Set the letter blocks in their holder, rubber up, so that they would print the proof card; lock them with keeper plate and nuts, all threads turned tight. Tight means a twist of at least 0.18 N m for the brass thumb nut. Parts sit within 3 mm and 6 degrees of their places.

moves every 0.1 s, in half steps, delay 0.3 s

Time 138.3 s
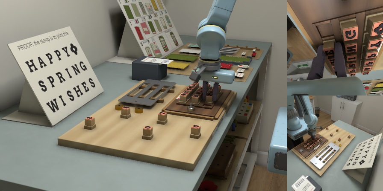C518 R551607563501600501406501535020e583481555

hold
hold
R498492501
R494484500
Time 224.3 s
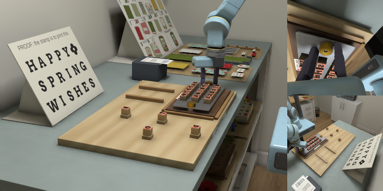C518 R563606605500600499598500521034e607488590

R496500499
R490500497500500500486
hold
hold
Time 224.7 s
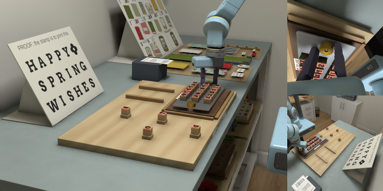C518 R562606605500600499598500521030e606488590

hold
R499500498500508500494
R498500494500550500500
R498500488500594500500
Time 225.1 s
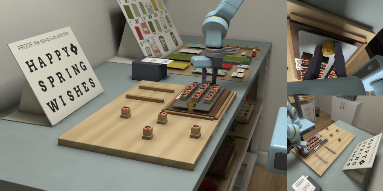C518 R561606604500600499598500521025e606489590

R495500487502614499500
R494500487502620499500
R492500490500620500500
R490500491500618500500
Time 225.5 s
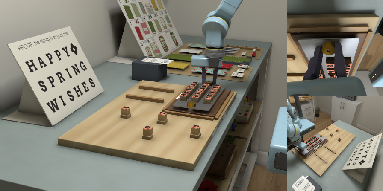C518 R561606603500600499593500463025e601487585

R487500494499618498500
R488498496499618498500
R487498500500618500500
R488498502500618500500
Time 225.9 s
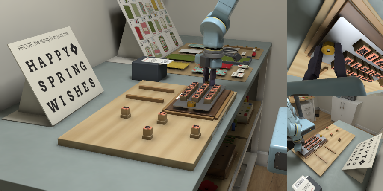C518 R559606601500600499529499404025e594485578

R489498504501618497500
R490500508501616497500
R491500510500618500500
R493498511500618500500
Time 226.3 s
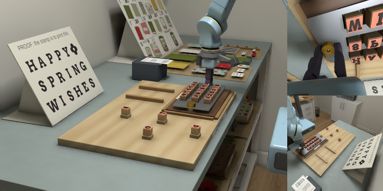C518 R556607601500600499434500425025e587486572

R496500512499618498500
R500500513499616498500
R502500512501616497500
R506500511501616497500
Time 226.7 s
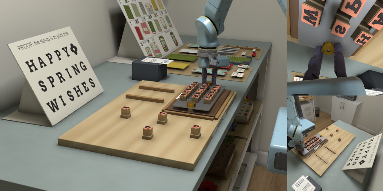C518 R555607604500600499400500505025e579487567

R508498510500616500500
R509498507500618500500
R511498507499618498500
R512498504499618498500
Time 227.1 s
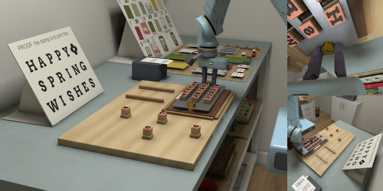C518 R556607606500600499433501574024e572490561

R513498500502618499500
R510498499502608499510
R506498500500568500500e482512485
R504500499500524500500
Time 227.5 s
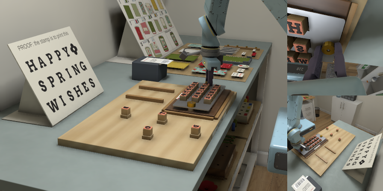C518 R559607607500600499516501599024e564494554

hold
R500500500500494500500
R497500503500472500500
R496500506500446500500
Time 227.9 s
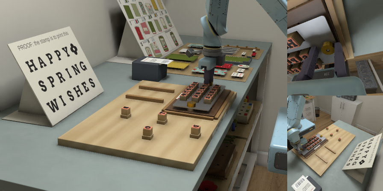C518 R560607607500600500546500589035e562495552

R492502507500418500500
R487500505498398501500
R483500500500390500500
R483500495500386500500
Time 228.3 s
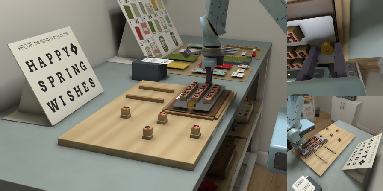C518 R559607608500600499508501600035e565493556

R487500492500386500500
R490500489500388500500
R493500486500388500500
R495500485498390501500
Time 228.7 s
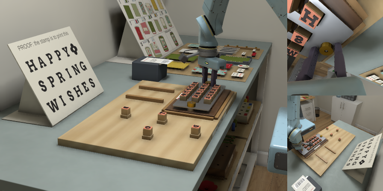C518 R555607607500600499423501564035e572490562

R499500484498390501500
R500500483500388500500
R505500483500388500500
R507500485498388501500
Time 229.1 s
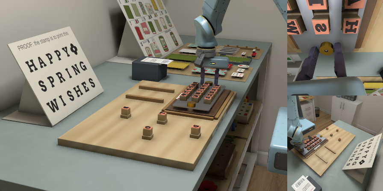C518 R554607604500600499400500495035e579487566

R511498488498386501500
R514500491501386502500
R514500493501388502500
R516500497498388501500
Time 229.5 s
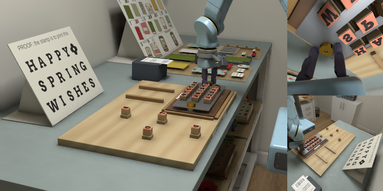C518 R556606600501600499439499420035e586486571

R517500500498390501500
R516500503500388500500
R515500505501388502500
R514502510498390501500
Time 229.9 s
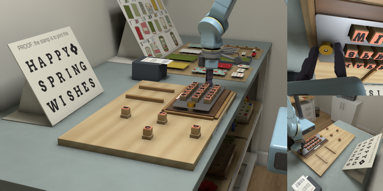C518 R560607600500600499531499405035e593485577

R511502513498388501500
R507500514501386502500
R505500515501388502500
R501500515498396501500
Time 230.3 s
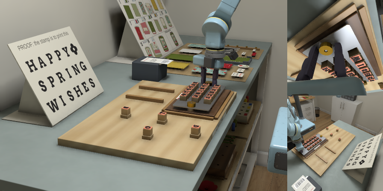C518 R562607602500600499587499451035e601486584

R500500511498436501500
R499500504500478500500
hold
hold
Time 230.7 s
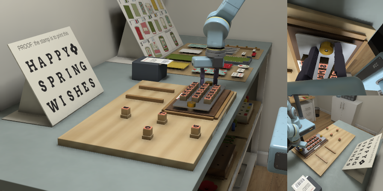C518 R562606605500600499598500521035e607488590

R496500499500502500496
R490500497500500500479
hold
hold
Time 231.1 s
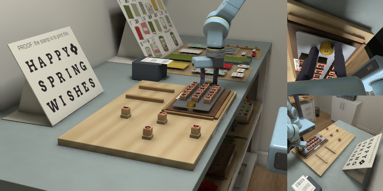C518 R562607604500600499598500521034e607489590

hold
R499500498500508500500
R498500494500550500500
R498500488500594500500
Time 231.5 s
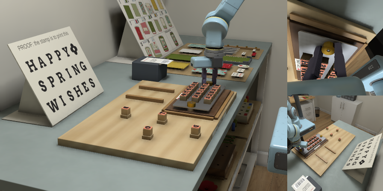C518 R561607604500600499598500521024e606489590

R495500487502614499500
R494500487502618499500
R492500488500620500500
R490500491500618500500
